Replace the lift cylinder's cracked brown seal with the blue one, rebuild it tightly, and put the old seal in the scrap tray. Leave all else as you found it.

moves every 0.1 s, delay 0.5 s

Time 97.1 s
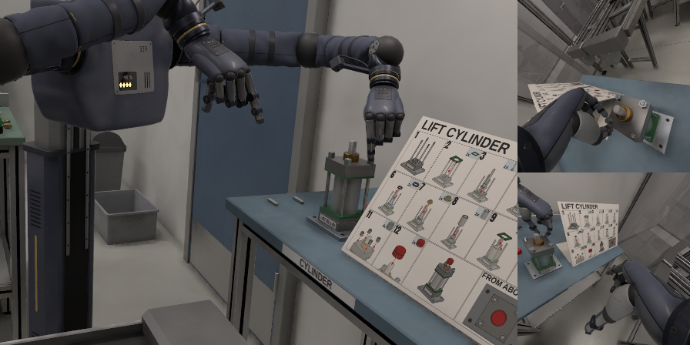C515 R493546507515597521581500441072t515488623i515606624m506544574r490540566l479539560e411524456 L565567541506600498535500594007t516468624i516437625m507454563r490457556l478458551e538526631

Lr500500502
L501499502501501499500m500500502r500500502l500500502
L501500502m500499502r500500502
Lr500500502l500500501
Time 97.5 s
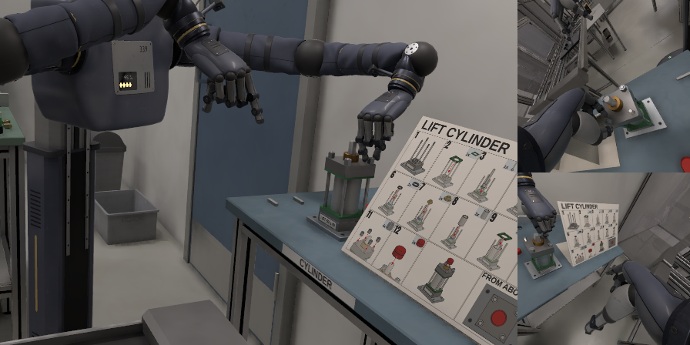C515 R493547507515597521581500441072t515488623i515606624m506544574r490540566l479539560e411524456 L565568541503600495583501555008t515469624i516436625m507456568r490459561l478460554e537527614

Lt500497500i500503500m499499502r500501502l500500502
Li500504500
Lt500497500i500504500
Lt500497500i500505500
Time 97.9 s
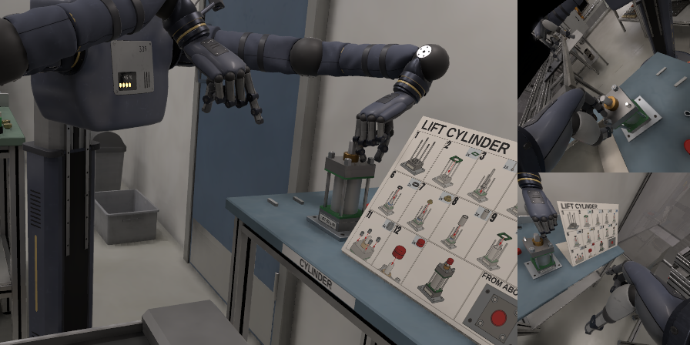C515 R493546507515597521581500441072t515488623i515606624m506544574r490540566l479539560e411524456 L565568541501600494593501536008t515470624i516436625m507457572r490459564l479462558e534526603

Lt500497500i500503500
Li500500499
Lt500499500i501505499
Lt501492498i502511497m500500498r500500498l501499498
